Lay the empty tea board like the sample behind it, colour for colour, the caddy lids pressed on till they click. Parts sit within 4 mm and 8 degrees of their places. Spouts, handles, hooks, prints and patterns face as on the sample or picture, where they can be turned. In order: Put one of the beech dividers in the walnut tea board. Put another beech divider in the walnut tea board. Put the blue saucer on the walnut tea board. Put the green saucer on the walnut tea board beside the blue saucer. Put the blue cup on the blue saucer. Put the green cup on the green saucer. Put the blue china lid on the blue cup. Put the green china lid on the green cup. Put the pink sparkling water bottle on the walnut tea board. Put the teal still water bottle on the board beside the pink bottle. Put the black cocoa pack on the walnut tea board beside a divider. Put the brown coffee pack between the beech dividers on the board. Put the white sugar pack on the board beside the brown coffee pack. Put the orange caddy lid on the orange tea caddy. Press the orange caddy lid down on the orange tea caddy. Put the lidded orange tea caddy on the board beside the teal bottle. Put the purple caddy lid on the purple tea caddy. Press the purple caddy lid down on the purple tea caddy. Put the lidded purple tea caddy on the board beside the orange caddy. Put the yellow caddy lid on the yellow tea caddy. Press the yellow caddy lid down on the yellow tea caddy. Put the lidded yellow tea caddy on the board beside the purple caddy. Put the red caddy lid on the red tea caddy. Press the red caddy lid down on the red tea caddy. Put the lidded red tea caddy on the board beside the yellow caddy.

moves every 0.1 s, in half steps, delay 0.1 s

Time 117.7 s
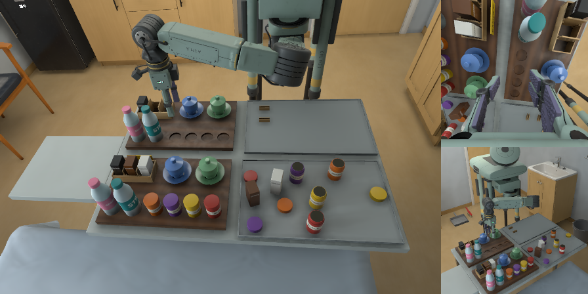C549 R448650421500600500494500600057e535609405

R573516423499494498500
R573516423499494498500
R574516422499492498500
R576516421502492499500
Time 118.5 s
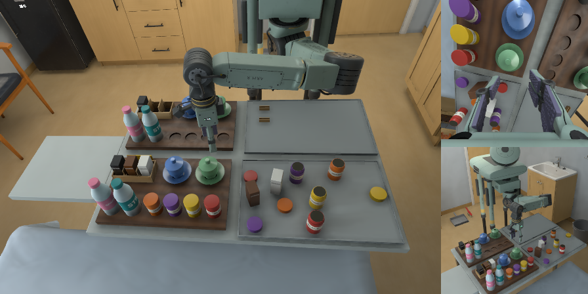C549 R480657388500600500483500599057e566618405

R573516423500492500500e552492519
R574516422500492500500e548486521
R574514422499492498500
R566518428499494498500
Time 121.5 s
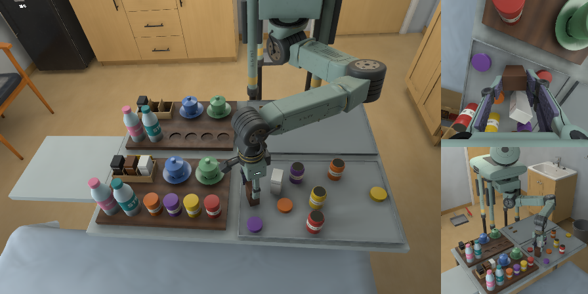C549 R504677363500600500474500596043e581626408

R494430505
R481430522500502500500
R464442542500504500500
R447450559500506500500
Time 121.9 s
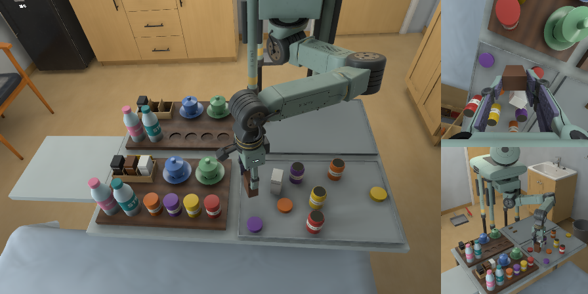C549 R501664367500600500474500597043e579619409

R440452570500508500500
R436452575500508500500
R433452577500508500500
R435456576502508499500
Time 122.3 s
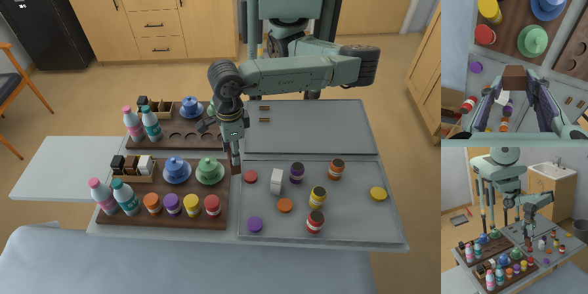C549 R488653381500600500480501598043e571611408

R435464576502508499500
R431480581501508502500
R429498583501508502500
R428506584501508502500
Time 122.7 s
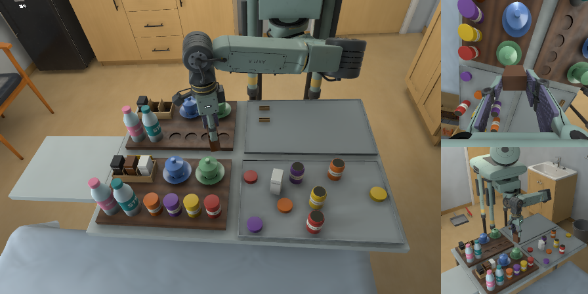C549 R474647398500600500485500599043e560606408

R428506584500508500500
R428504584500508500500
R428506584501508502500
R431506584501508502500e418512494
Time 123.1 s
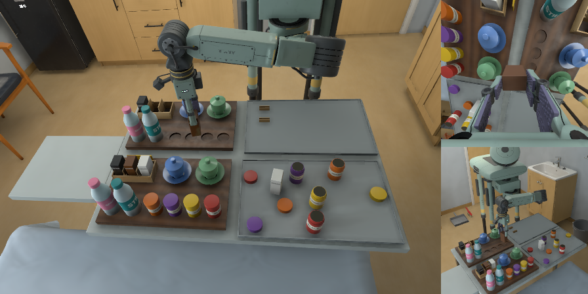C549 R459648416501600500491501600043e545603408

R429506583500508500500e410526493
R426506585501510502500
R426506585501510502500
R429504585500508500500
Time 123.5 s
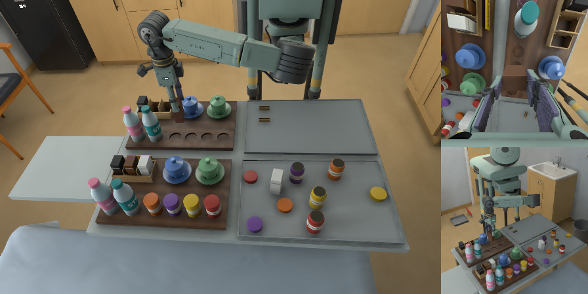C549 R443650434500600500498500600043e526606408

R429506583500508500500
R429506583501508502500
R428506584501508502500
R433504580501508502500
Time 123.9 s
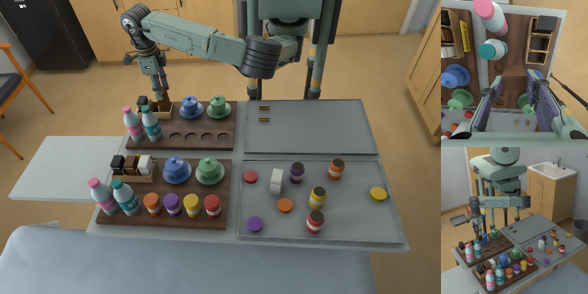C549 R428651451501600500504500600043e507605416

R435508576501508502500
R450518560501506502500
R469530538498504501500
R486532515
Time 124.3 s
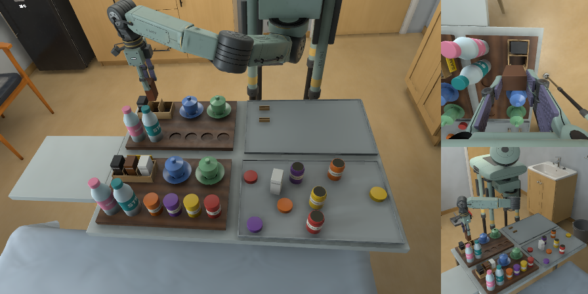C549 R416654466501600500509500600043e494606423

R495528504
R500516500
R502508499
hold
